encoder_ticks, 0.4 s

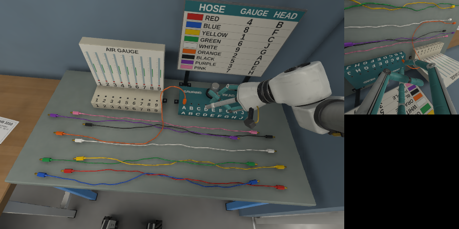R joints -25 146 -18 102 23 40 72, 605 -339 192, 33 44 -84, 46 70 55, 43, tips 0 53 154, 13 8 199, -13 8 199. Torso joints 334. Base. Camera 236 -191 692, 54 -1 -84, 7 -100 6
1762,3712,1839,3204,2311,2500,2868,43,0,53,154,13,8,199,-13,8,199,334,0,0,2048

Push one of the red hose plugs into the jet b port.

1835,3742,1792,3168,1888,2623,3022,43,0,54,154,14,8,199,-14,8,199,334,0,0,2048
